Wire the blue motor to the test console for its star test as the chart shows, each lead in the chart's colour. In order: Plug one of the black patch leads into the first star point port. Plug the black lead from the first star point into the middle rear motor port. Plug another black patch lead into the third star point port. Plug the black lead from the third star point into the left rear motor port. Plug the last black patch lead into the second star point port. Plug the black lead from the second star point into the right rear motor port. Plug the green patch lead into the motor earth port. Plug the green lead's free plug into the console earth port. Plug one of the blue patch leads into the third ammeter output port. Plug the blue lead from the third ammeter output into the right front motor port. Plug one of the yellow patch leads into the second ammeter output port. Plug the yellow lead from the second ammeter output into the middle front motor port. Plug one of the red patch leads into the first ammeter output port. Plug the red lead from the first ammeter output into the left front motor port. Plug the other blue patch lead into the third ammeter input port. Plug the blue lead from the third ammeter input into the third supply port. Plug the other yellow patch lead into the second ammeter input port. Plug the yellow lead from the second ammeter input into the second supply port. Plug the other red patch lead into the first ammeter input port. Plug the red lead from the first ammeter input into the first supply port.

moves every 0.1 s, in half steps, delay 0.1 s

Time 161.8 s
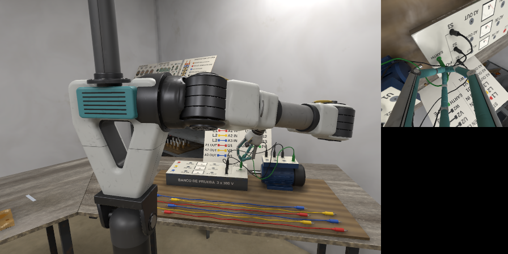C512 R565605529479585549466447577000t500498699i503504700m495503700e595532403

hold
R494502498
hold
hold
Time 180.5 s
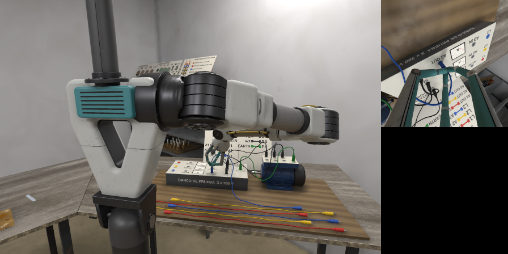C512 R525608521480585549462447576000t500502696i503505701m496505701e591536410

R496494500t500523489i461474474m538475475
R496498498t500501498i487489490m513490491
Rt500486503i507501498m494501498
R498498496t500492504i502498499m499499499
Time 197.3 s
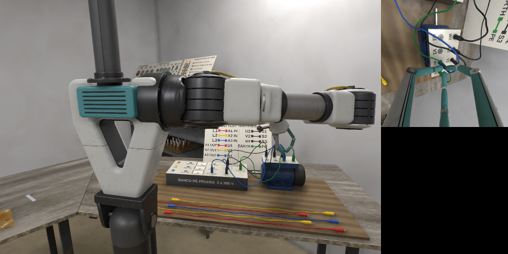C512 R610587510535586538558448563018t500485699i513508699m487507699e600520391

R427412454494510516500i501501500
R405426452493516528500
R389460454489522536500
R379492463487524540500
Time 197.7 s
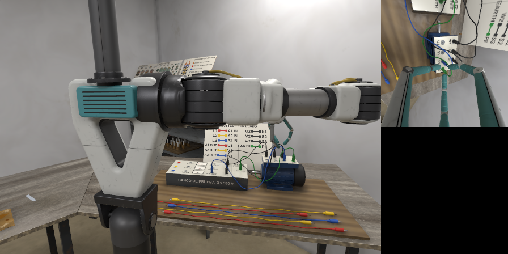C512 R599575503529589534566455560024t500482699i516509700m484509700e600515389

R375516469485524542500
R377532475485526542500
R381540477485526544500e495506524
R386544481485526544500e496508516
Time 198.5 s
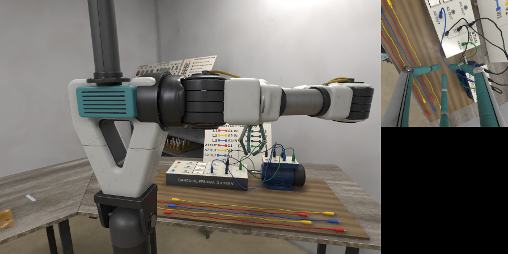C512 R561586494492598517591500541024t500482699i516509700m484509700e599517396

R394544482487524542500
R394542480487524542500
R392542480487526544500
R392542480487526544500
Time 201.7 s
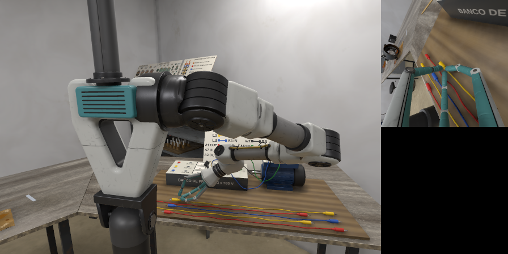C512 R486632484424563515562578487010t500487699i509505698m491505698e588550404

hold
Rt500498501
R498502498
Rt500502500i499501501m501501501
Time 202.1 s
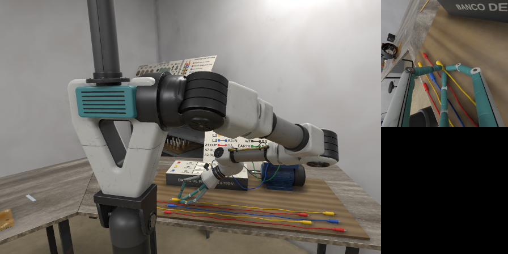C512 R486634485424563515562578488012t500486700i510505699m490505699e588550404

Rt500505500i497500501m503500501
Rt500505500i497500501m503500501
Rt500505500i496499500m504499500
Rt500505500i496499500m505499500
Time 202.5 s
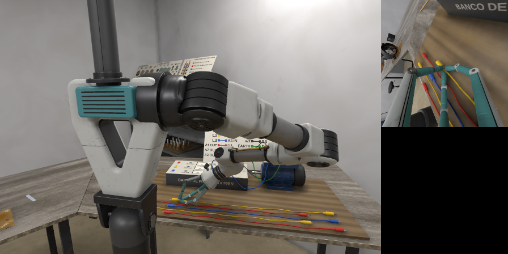C512 R486634485424563515562578488003t500492699i507503699m493503699e588550404

Rt500505500i495499500
R496498498t500505500i495499500m505499500
R496492498t500507500i494498500m506498500
R496484498t500508499i493498499
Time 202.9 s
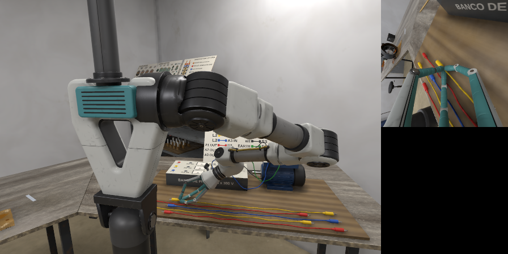C512 R486634484424563515562578488001t500494701i507503701m493503701e588550404

R496468498i492497499m508497499
R496450498t500509497i490494496m510494496
R496426498t500516493i480488490m520488490
R496412498t500524489i471483484m530483484
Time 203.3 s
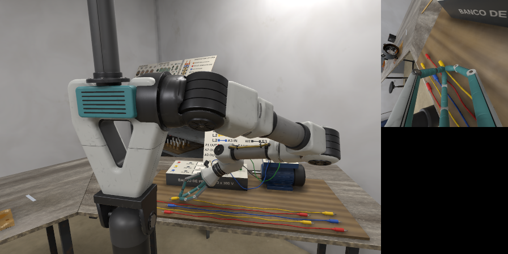C512 R486628484424563515562578488000t500496701i506503701m494504702e590548403

R496428498t500525488i469482483m531482483
R498456498
R498482498
hold
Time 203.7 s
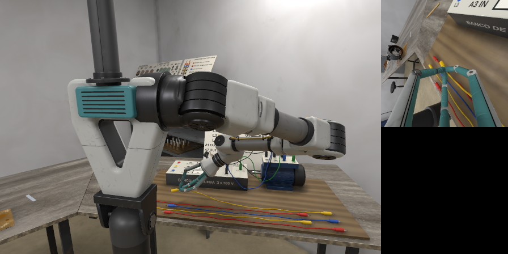C512 R486619484424563515562577488000t500498700i504504701m495504701e591544402

hold
hold
R500472506506494498500t500527487i466479480m534480480
R506448514510486492500t500531484i461476475m539477475
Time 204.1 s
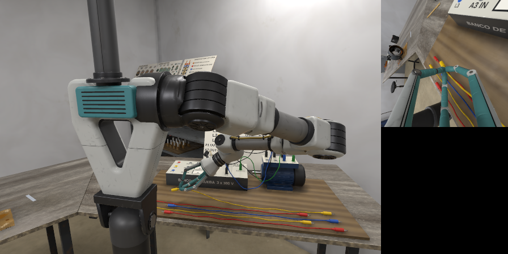C512 R487618485424563515562577489000t500498700i504504701m495504701e591544402

R517428528518476486500t500532484i460475475m540476475
R525426537522470482500e503458530
R531430545526466479500m540476475
R535436549528464477500
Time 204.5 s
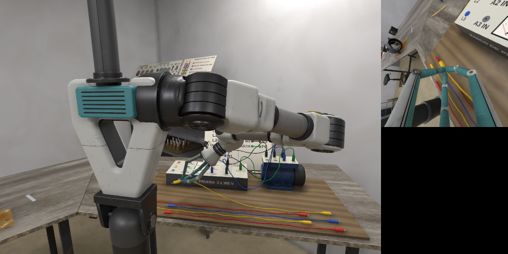C512 R490608490428568511569572505000t500498700i503505701m495504701e592538407

R537440549528462477500t500532484
R539446547527462475500
R537450545527462475500i461475475
R537452543528462477500
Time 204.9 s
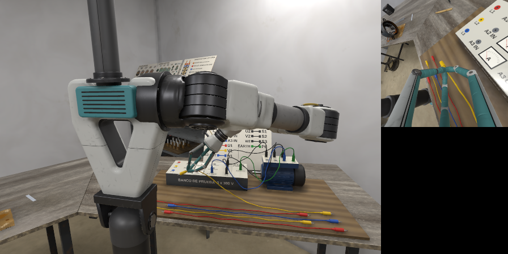C512 R497600497435575508573561530000t500499700i503505701m495504701e590534413

R537454543528462477500
R535456541528462477500
R535458539527464475500
R533460535527464475500
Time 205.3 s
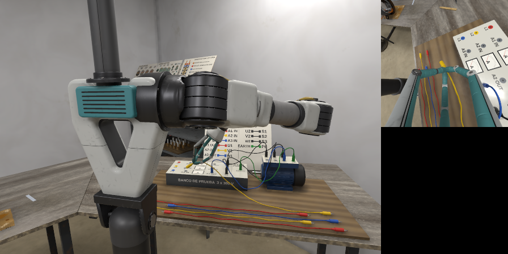C512 R504594504442581507571546553000t500499699i503505701m495504701e589530418

R533462533527464475500
R533464531528464477500
R535464531528464477500
R533466529528462477500
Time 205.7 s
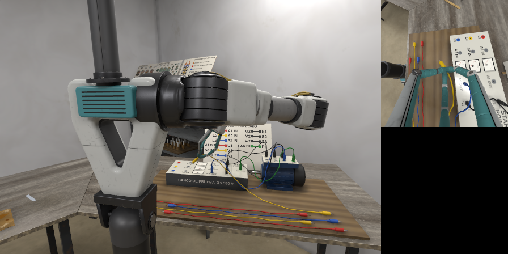C512 R511589510452587510562526574000t500499699i503505701m495504701e587526421

R533466527528462477500
R531470525527462475500e498478508
R533472525527464475500e502476502
R533472523527464475500
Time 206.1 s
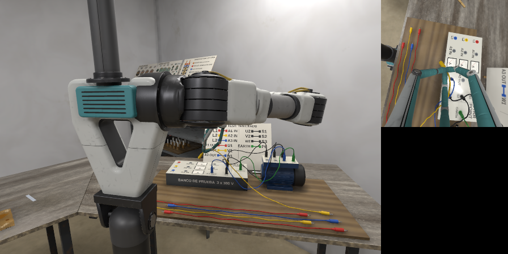C512 R516585514460591514549509587000t500499699i503505701m495504701e587523423

R533474523528464477500
R532476521528462477500
R532480521528462477500
R532482521528462477500
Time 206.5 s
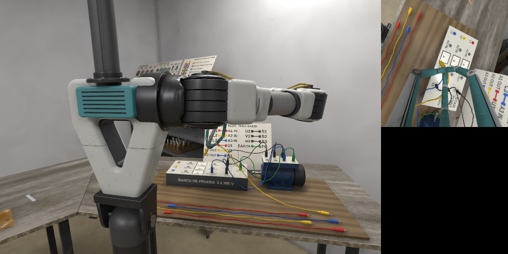C512 R523581519469593521528488595000t500499699i503505701m495504701e587521422

R531484523528464477500
R531488525528464477500m540475474
R529494529527464475500
R525500531527462475500
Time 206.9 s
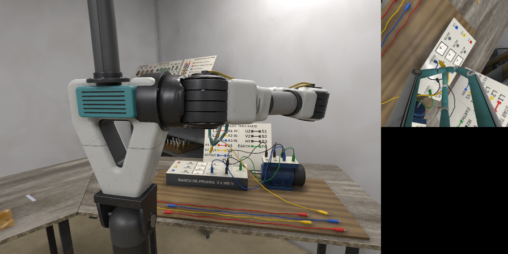C512 R529580524475592529507472596000t500499699i503505701m495504701e588520421

R519512534527462475500
R511522536528462477500
R499538534530464477500
R491550532528464477500
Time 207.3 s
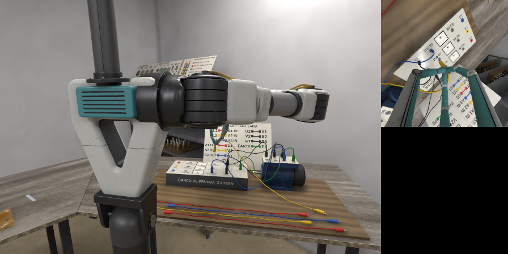C512 R531583530479591537486460591000t500499699i503505701m495504701e588522421

R483562526526468479500e496528500
R480568522522472484500e494534500
R482568518516482488500e494532500
R486560514
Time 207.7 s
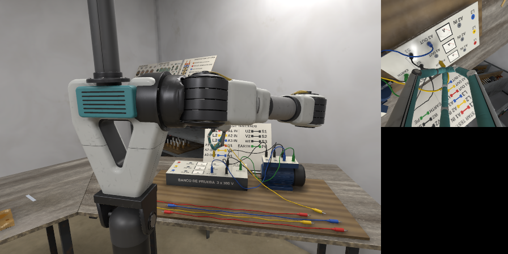C512 R529593534481588545468452581000t500499699i503505701m495504701e587527422

R492542510504496498500
hold
hold
hold
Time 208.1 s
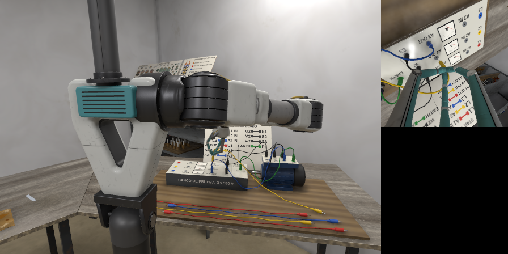C512 R528598536481587546466451580000t500499699i503505701m495504701e586530422

hold
hold
hold
R498504492
R500510488
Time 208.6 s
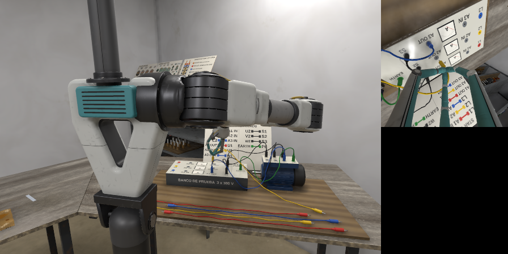C512 R528599536481587546466451580000t500499699i503505701m495504701e586530422

R500516488
R500514492
R498514498
R498512504
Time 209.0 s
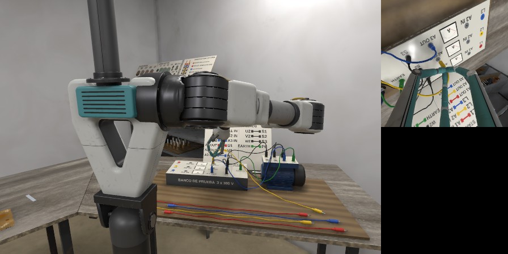C512 R529601534481587546466451580000t500499699i503505701m495504701e586531421

R498514506
R498512508
R494514506
R490512504
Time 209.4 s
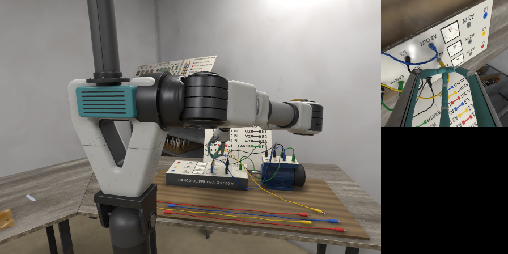C512 R529603536481587546466451580000t500499699i503505701m495504701e586532422

hold
hold
hold
hold
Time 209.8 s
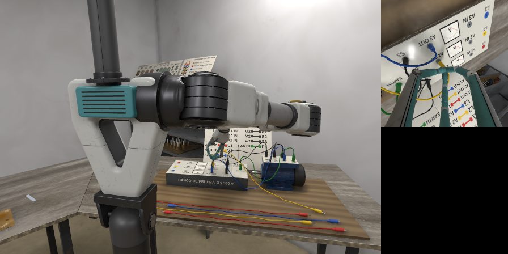C512 R528605536481587546466451580000t500499699i503505701m495504701e585533423

hold
R500510494t500538479i453470466m548470466
R502518490t500539477i451469463m550469463
R502528488t500539477i451468463
R502532490m551468463
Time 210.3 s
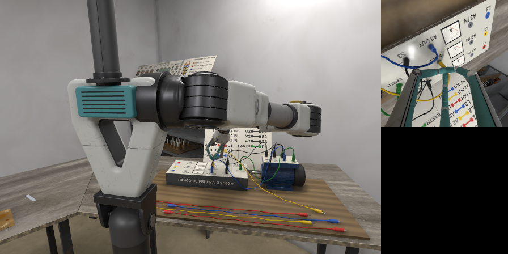C512 R529606535481587546466450580000t500502697i503506701m496505701e585534422

R500532492t500535481i452468465m549469465
R500530494
R500528494t500536480i451467463m550468463
R498524496m551467462
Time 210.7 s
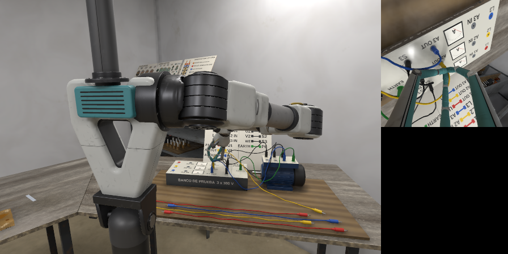C512 R529608535481586547466449579000t500503697i503507701m496506701e585535421

hold
hold
hold
R496508496
R496498498
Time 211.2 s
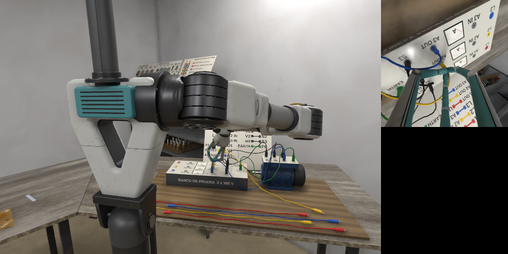C512 R529608535481586547466449579000t500503697i503507701m496506701e585535421

R494490500
R494486502m550468463
R494490500t500524487i463474474m538475474
R494494500t500502498i488489491m513489491
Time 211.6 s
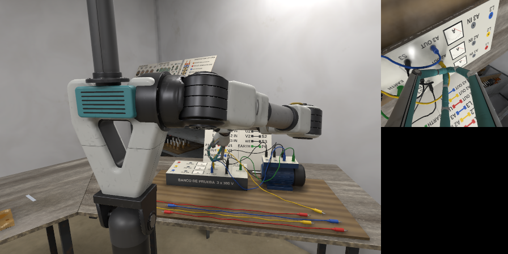C512 R529608535481587546466450580000t500502697i503506701m496506701e585535422

Rt500486502i507500498m494500498
R496494496t500494502i502498499m499498499
R500480488t500492502i506502501m496503500
R506460478t500491501i509505501m491506500
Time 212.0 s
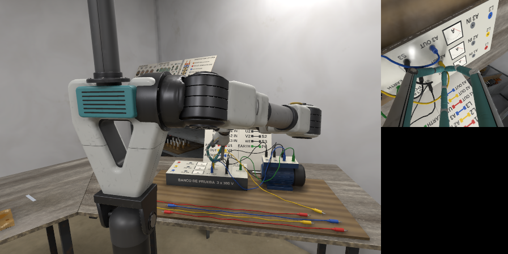C512 R528607535481587546466451580004t500492699i507504699m492503699e585534422

R515432464496500498500t500490500m490507500e525458473
R525410447492498494500m494503500
R542404431484494486500m499501500
R558412421474490481500
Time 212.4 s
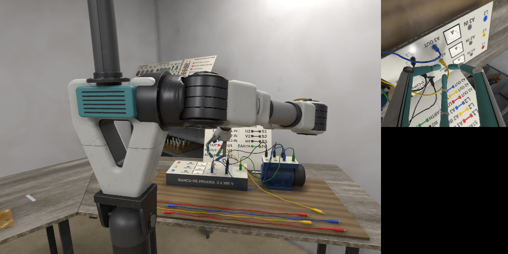C512 R531597530483588544465453581025t500482699i516509700m483510699e589527417

R578438414465486475500
R592464414461486471500
R598490416459484469500
R600506420457486469500e506470492
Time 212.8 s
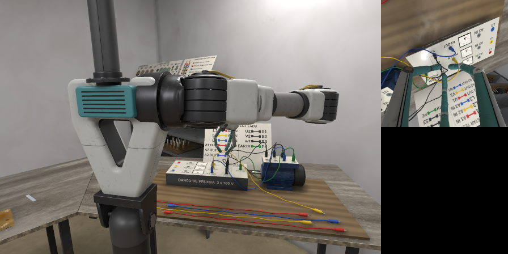C512 R547589514494597525453475585025t500481699i516509700m484510699e592519414

R598516424457486469500e502478498
R596522428457486469500e498482506
R594526430459484467500e496488510
R595528432457484467500
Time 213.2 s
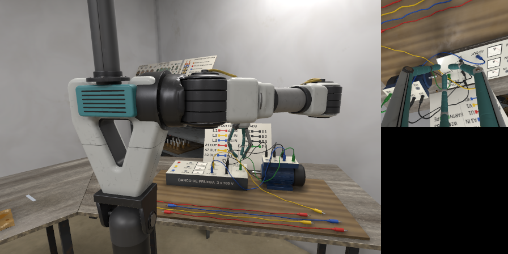C512 R564593501509600503444502583025t500481699i516509700m484510699e592516414

R593530432459484467500
R593532432459486469500
R593534432459486469500
R595534432459486467500
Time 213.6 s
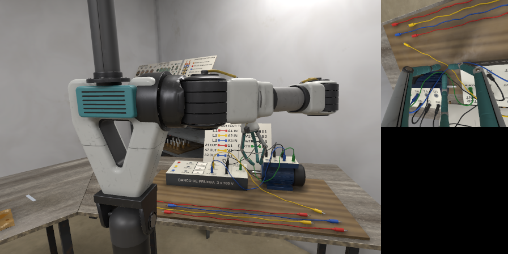C512 R578597491524596485441526576025t500481699i516509700m484510699e591516416

R594538430457486467500
R594544430459484467500
R596552428459484469500e494524508
R596562428459484469500e492528510
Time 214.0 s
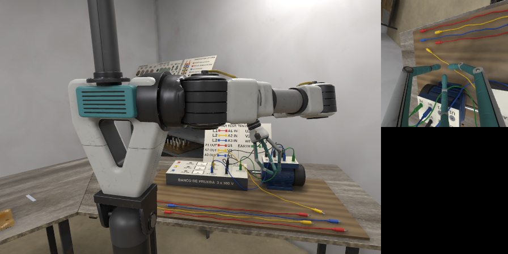C512 R594603479541585468442552562025t500481699i516509700m484510699e591520417

R592574430461486469500
R585586436463486471500
R569590446471490477500
R551586457482492484500
